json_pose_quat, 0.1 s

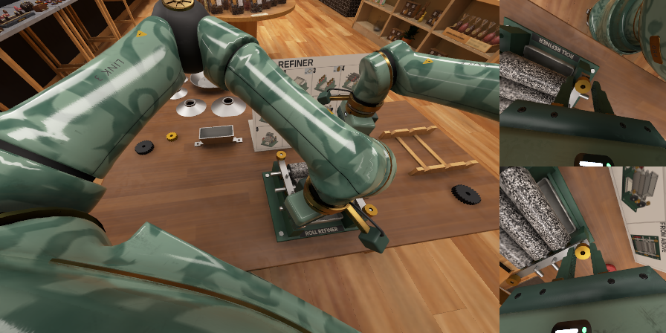R 557 -73 957, -1 0 -100, 96 29 -1, 26. L 307 -33 947, 1 0 -100, -72 70 0, 35. Base. Camera 150 29 1319, 53 23 -82, 40 -92 0
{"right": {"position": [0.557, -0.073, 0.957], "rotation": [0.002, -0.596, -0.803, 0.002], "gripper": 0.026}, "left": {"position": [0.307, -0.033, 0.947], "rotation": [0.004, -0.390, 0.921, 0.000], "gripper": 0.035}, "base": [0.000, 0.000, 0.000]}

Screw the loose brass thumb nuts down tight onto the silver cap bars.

{"right": {"position": [0.557, -0.073, 0.952], "gripper": 0.000}}
